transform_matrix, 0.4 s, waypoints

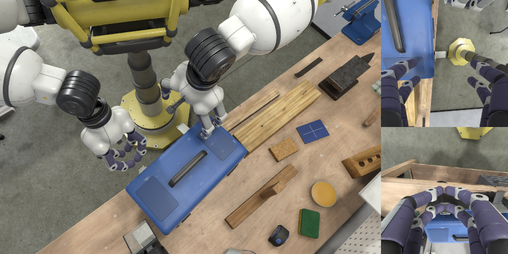R 626 -56 155, 21 14 -97, -55 83 0, 2, tips 29 -14 234, 29 13 234, -29 15 234, -29 -12 234. L 529 179 249, -13 -9 -99, -82 -55 16, 155, tips 29 89 235, 29 -92 234, -29 -91 235, -29 88 235. Camera 908 97 1033, -37 9 -93, 18 98 2
right matrix: -0.805 -0.555 0.209 0.626 -0.537 0.832 0.140 -0.056 -0.251 0.001 -0.968 0.155; gripper: 0.002; thumb: 0.029 -0.014 0.234; index: 0.029 0.013 0.234; middle: -0.029 0.015 0.234; ring: -0.029 -0.012 0.234
left matrix: 0.556 -0.821 -0.127 0.529 -0.831 -0.549 -0.092 0.179 0.006 0.157 -0.988 0.249; gripper: 0.155; thumb: 0.029 0.089 0.235; index: 0.029 -0.092 0.234; middle: -0.029 -0.091 0.235; ring: -0.029 0.088 0.235

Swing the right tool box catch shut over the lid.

right matrix: -0.807 -0.556 0.201 0.613 -0.539 0.831 0.137 -0.082 -0.243 0.002 -0.970 0.222; gripper: 0.038; thumb: 0.029 -0.032 0.234; index: 0.029 0.031 0.235; middle: -0.029 0.031 0.234; ring: -0.029 -0.030 0.234
left matrix: 0.556 -0.821 -0.131 0.529 -0.831 -0.549 -0.087 0.179 -0.001 0.157 -0.988 0.297; gripper: 0.199; thumb: 0.029 0.117 0.235; index: 0.029 -0.117 0.235; middle: -0.029 -0.116 0.235; ring: -0.029 0.117 0.235
